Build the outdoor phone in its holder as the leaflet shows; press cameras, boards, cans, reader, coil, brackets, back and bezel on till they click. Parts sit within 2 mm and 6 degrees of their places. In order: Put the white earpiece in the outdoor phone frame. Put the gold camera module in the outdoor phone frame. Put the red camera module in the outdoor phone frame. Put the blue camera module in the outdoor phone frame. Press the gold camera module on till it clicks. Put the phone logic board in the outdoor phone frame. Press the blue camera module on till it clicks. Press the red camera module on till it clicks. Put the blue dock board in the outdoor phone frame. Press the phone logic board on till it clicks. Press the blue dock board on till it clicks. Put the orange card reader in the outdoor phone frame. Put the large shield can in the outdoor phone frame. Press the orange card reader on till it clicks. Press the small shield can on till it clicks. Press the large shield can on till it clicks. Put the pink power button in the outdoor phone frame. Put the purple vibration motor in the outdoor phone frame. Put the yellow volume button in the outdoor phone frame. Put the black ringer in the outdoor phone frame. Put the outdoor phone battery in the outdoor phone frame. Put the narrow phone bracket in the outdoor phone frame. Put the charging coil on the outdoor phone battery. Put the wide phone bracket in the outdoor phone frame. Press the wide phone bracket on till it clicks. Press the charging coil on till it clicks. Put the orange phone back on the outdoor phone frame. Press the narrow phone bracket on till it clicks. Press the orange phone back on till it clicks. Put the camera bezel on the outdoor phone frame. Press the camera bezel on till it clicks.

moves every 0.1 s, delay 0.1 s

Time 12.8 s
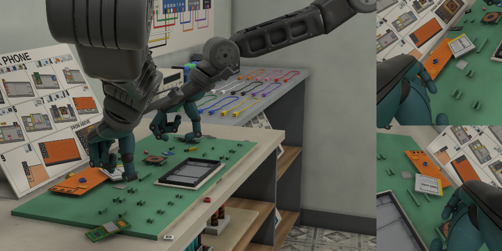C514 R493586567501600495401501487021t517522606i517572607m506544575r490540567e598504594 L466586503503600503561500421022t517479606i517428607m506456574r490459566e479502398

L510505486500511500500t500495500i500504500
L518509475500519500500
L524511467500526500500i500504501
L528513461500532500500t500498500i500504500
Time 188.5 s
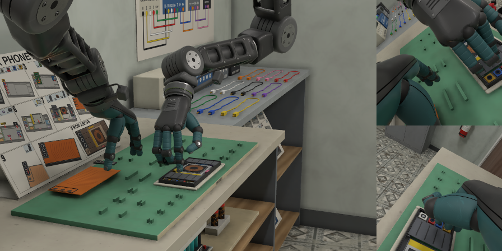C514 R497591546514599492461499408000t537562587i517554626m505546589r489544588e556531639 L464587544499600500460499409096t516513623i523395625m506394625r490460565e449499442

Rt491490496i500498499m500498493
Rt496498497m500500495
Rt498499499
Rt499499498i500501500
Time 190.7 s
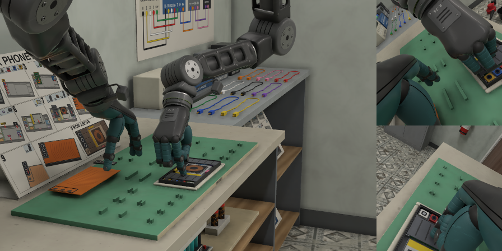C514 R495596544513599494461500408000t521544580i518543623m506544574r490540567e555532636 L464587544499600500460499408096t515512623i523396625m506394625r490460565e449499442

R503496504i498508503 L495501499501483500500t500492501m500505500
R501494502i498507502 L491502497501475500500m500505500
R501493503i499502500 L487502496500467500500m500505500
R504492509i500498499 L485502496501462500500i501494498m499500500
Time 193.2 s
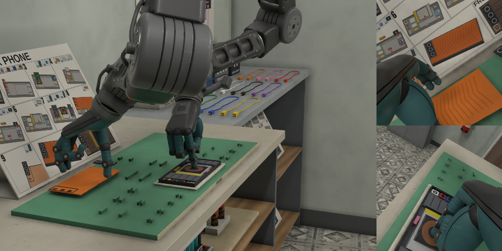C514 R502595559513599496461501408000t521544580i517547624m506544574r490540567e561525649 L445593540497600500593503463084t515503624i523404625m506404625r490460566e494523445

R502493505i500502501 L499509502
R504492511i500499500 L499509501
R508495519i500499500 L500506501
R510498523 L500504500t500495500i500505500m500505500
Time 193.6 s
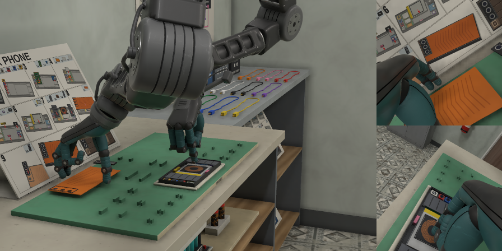C514 R503592562513599495461501408000t521544580i517548625m506544574r490540567e562522653 L445597541497600500593503463084t515503624i523404625m506404625r490460566e494524446

R509502522
R507505518 L500502500t500495500i500505500m500505500
R504507511 Lt500494500i500505500m500505500
R502507505 Li500505500m500505500
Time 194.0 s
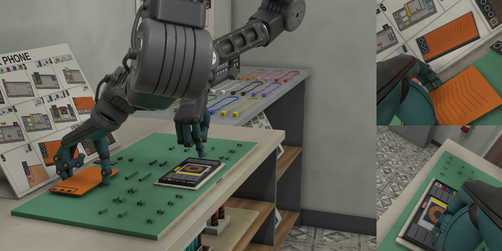C514 R506593570513599496461501408000t521544580i517548624m506544574r490540567e565517658 L445597541498600500593502463076t515500624i523409625m506409625r490460566e494524446

R500507500 Lt500499500i500501500m500505500
R500508500 Lt500494501i500502500m500501500r500500499
R500509501 Lt500490501i500503501m500502500r500500497
R501512502
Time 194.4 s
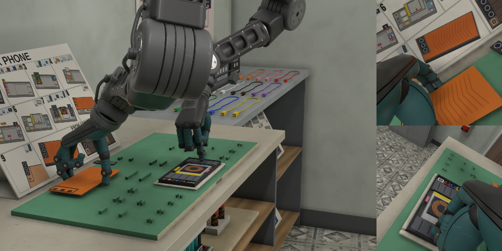C514 R506595571513599495461500408000t521544580i517546624m506544574r490540567e564517658 L445597541498600500593502463074t515500624i523411625m506411625r490460566e494524446

R502513503 L500499500i500504500m500503499r500500497
L500496500m500503500r500500497
L501491500
Ri499506502 L501487501r500500497
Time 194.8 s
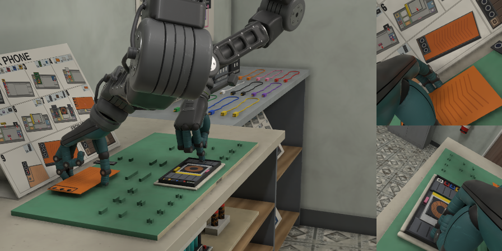C514 R506596570513599494461499408000t521544580i518543623m506544574r490540567e564517657 L445596541498600500593502463073t515498624i524411625m506410625r490460562e494524446

Ri499507503 L500487501
L500490501
Ri499508503 Lr500499498
Ri498509503
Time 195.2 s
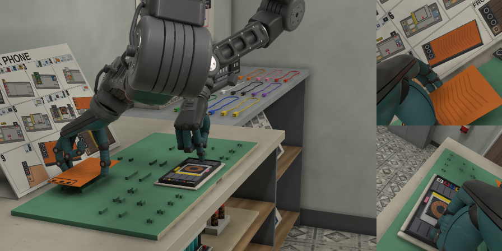C514 R506596570513599494461500408000t521544580i518543623m506544574r490540567e564517657 L445592541497600501593503463073t515498624i524411625m506410626r490460559e494523445

hold
Ri498511503
R503510505i498512504
R503504504 L505499501
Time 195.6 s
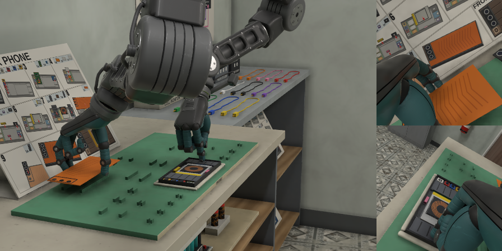C514 R506596570513599494461500408000t521544580i518544623m506544574r490540567e564517658 L445592541497600500593503463073t515498624i524411625m506410626r490459558e494523445

R502497503 L511499502
R501495502i498511503 L519500504
R500494500i499506502 L526500506
R496493504i501497499 L533500508499500500500
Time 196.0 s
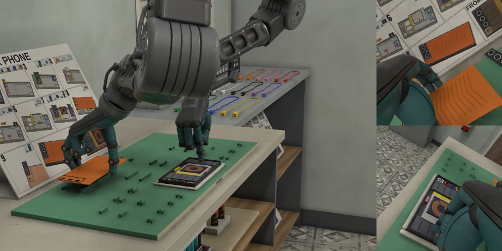C514 R507594571513599495461501408000t521544580i516556627m506544574r490540567e565517659 L452592542497600500593503463073t515498624i524411625m506410626r490459558e498524446

R491490509i501493498 L540501510e520503506
R483485517 L546501512e523503507
R479482521i500496499 L550501512499500501500e527502508
R481485519 L552501512e529501510
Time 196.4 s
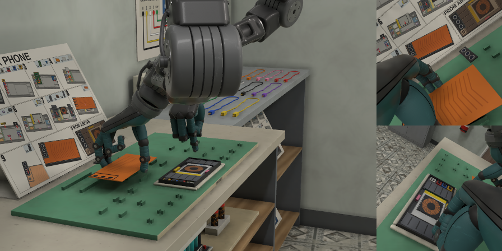C514 R501588577513599496461501408000t521544580i517549625m506544574r490540567e562514663 L470592547497600499593503463073t515498624i524411625m506410626r490459558e508525449

R487490513 L552501512499500500500e528501510
R493496506 L548500510e526500510
L544500510e523500510
L537501509e518499509
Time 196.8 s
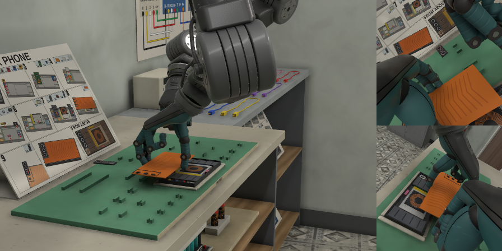C514 R497585581514599495461501408000t521544580i517548624m506544574r490540567e560512665 L490592551497600498593503463073t515498624i524411625m506410626r490459558e519525453

L529502507499500500500
L520504504
L512506503
L506505501
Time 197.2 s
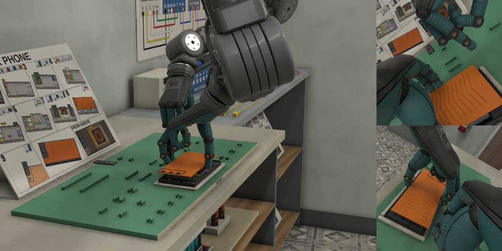C514 R497585581514599495461501408000t521544580i517548624m506544574r490540567e560512664 L500593554496600497593502463073t515498624i524411625m506410626r490459558e523525456

R500500500 L502504500
hold
Lt502491500r500499500
hold
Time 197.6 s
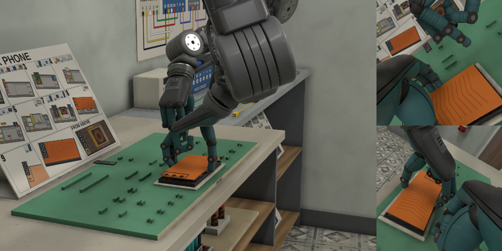C514 R497585581514599495461501408000t521544580i517548624m506544574r490540567e560512664 L500594554497600497593502463073t515498624i524411625m506410626r490458558e523525456

hold
L500502500
L500503500t499492500m500504499
L500503500500501500500
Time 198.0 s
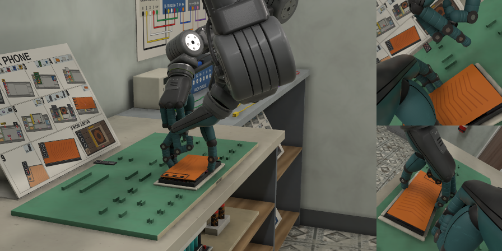C514 R497585581514599495461501408000t521544580i517548624m506544574r490540567e560512664 L500595554497600497593502463073t516498624i524410625m506410625r490458558e523525456

hold
hold
hold
Lt500496500i500502500m500502500
Lt500501500i500501500m500501500
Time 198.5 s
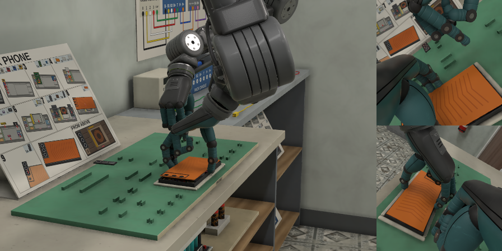C514 R497585581514599495461501408000t521544580i517548624m506544574r490540567e560512664 L500595554497600498593502463073t516498624i524410625m506410625r490458558e523525456

Lt500502500i500498500m500498500
Lt500504500i500496500m500496500
Lt500505500i500493500m500494500r500501502
Lt500503500i500495500r500501505
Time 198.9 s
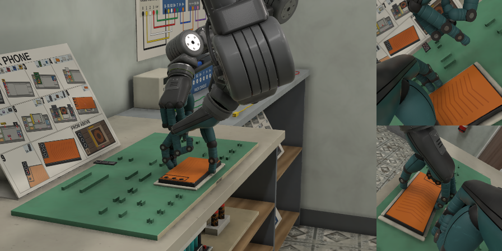C514 R497585581514599495461501408000t521544580i517548624m506544574r490540567e560512664 L500595554497600497593502463081t516503624i524406625m506406625r490458558e523525456

Lt499500500i500498500r500502506
Lr500501505
L500498501r500501503
L500496501r500500502
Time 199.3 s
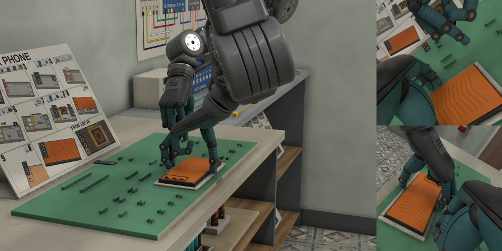C514 R497585581514599495461501408000t521544580i517548624m506544574r490540567e560512664 L500595554497600497593502462084t515503624i524404625m506404625r490460565e523525456

L501490498
L503484494r500500501
L504484493
L503491495
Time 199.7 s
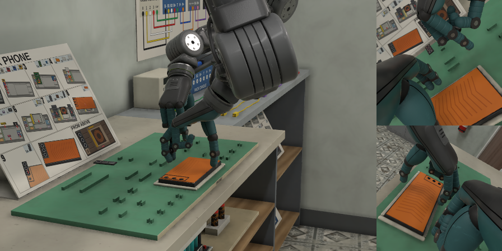C514 R497585581513599495461501408000t521544580i517548624m506544574r490540567e560512664 L501590552497600498593502462084t515503624i524404625m506404625r490460566e524524454

hold
hold
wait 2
Li499499500m500506500
Lt500503500i496495500m499526492
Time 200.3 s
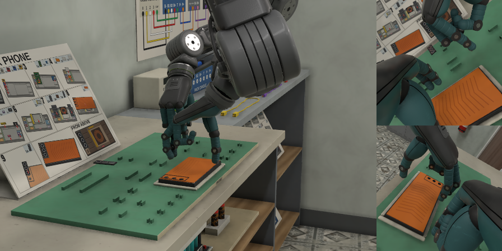C514 R497585581514599495461501408000t521544580i517548624m506544574r490540567e560512664 L501589552497600497593502462084t515503624i524404625m506404625r490460566e524523453

Lt500507500i493492499m499547471
Lt500508499i493493498m500543455
Lt500506499i495496499m501523460
Lm501506478
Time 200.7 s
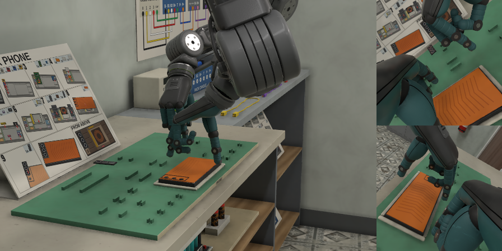C514 R497585581514599495461501408000t521544580i517548624m506544574r490540567e560512664 L501589552497600497593502463070t515510623i516396624m506454588r490460566e524523453

hold
hold
L497499498t500495502i500505502m500500499
R500500499500501500500 L494499495t500488502i500511502
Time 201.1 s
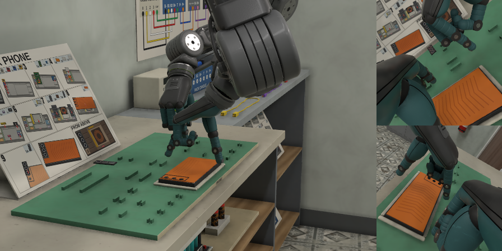C514 R497585581514599495461501408000t521544580i517548624m506544574r490540567e560512664 L501589552497600497593502463072t515512623i515395624m506456575r490460566e524523453

R501501495500506500500 L489500492501500500500i500511501
R502502489500511500500 L485500489501500499500t500489500i500512496
R504505480500519500500e523512479 L482500487502500499500i500511491
R504506472500527500500 L480500486502500499500i501514483
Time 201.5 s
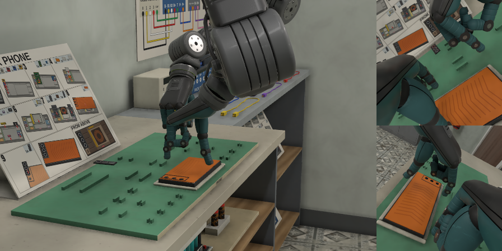C514 R497586579513599494454501411000t521544580i517548624m506544574r490540567e562513663 L497589549497600498593502463053t515500626i515408625m506456574r490460566e522522450

R507507465500533500500 L480500485502500499500t500499497i501511486
R506507464500535501500 L479500486502500499500t501494493i501509492
R506508466500534501500 L479500486502500499500t501488484i500503498e481493485
R506507470501530500500 L479500486502500499500t501489484i501503500
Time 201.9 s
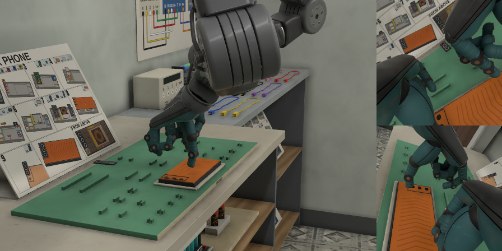C514 R500589564509599488418500443000t521544580i517548624m506544574r490540567e584521637 L488589542499600502593502463036t516492621i516425608m506456574r490460566e513519442

R504507478501522500500 L481500487502500499500t500491489i500502500
R503507486501515501500 L484500489t499503502i500503499
R501507494 L489502494501500499500t499499501i500504499m500500497r500500498
R501507498500503500500 L494504496t500498498i500501500m500501500r500499500
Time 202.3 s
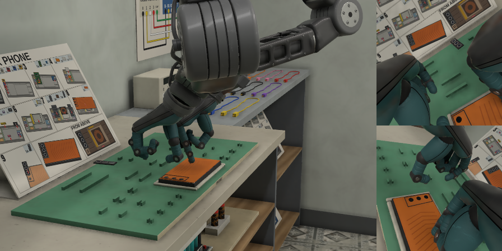C514 R501592555505599487405500469000t521544580i517548624m506544574r490540567e594520619 L480589537500600504593501463027t516484610i517428607m506456574r490460566e508516437

R500507500 Lt501494495i500502499m500500499r500500499
R500508500500500500500 Lt501495497i500502499m500500497r500500497
R501510500 L500500500t501498499i500498500m500500501r500500501
R502513500 Lm500500502r500500502
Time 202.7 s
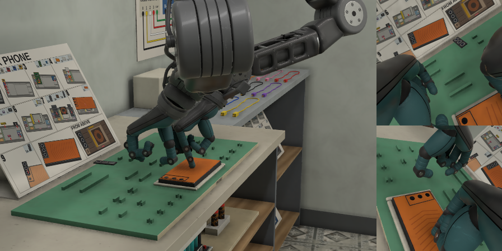C514 R501594555504599486405500470000t521544580i518545624m506544574r490540567e594520618 L480590537501600504593501463020t516479606i517431606m506456571r490460563e508515437

R504515501i499504501
R506516501i499505502
R507516501i499505502
Ri499506502
